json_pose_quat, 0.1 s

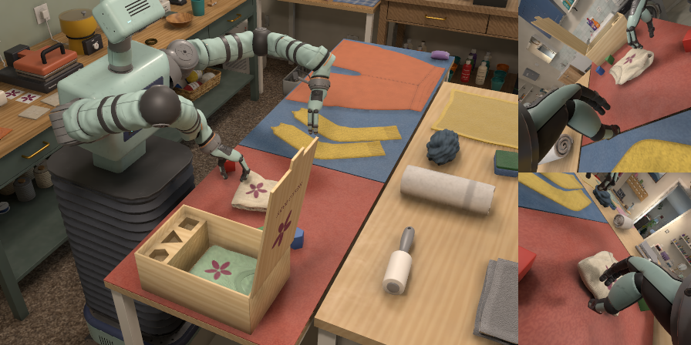R 383 29 57, 4 1 -100, 95 30 5, 36, tips 13 15 104, 18 64 106, 4 64 105. L 521 276 122, 3 -8 -100, -34 94 -9, 31, tips 13 -18 104, 18 -61 105, 3 -61 105. Base. Camera 1076 -1083 1004, -39 71 -58, 89 46 -3
{"right": {"position": [0.383, 0.029, 0.057], "rotation": [0.014, 0.590, 0.807, 0.018], "gripper": 0.036, "thumb": [0.013, 0.015, 0.104], "index": [0.018, 0.064, 0.106], "middle": [0.004, 0.064, 0.105]}, "left": {"position": [0.521, 0.276, 0.122], "rotation": [0.009, -0.173, 0.984, -0.043], "gripper": 0.031, "thumb": [0.013, -0.018, 0.104], "index": [0.018, -0.061, 0.105], "middle": [0.003, -0.061, 0.105]}, "base": [0.000, 0.000, 0.000]}

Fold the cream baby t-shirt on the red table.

{"right": {"position": [0.384, 0.023, 0.073], "rotation": [0.001, 0.581, 0.814, 0.003], "thumb": [0.012, 0.014, 0.105]}}
